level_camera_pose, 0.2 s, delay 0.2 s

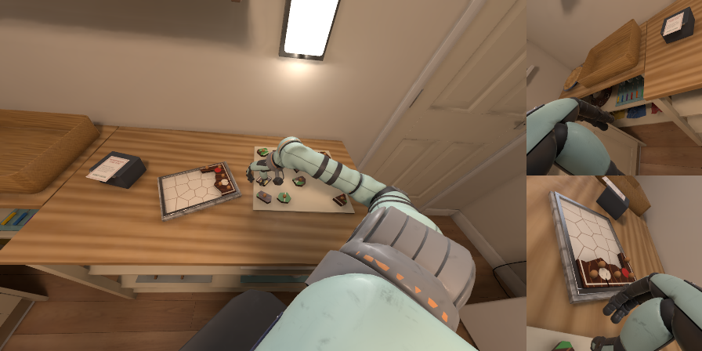R 20 494 424, -1 100 0, -88 -1 47, 25, tips 13 21 104, 20 57 105, 6 58 105. L -519 275 -130, 0 100 0, 67 0 -74, 81, tips 13 10 103, 18 -89 104, 3 -90 105. Base. Head -42 42. Camera 577, 7 73 68, 100 -9 0
R505623356499600500412499547025t500500500i500500500m500500500 L370569217500600500567500426081t500500500i500500500m500500500 B500500500 E500500

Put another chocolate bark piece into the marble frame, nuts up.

R514629351500600500418500557025m500501500 L370569218500600500567500426081
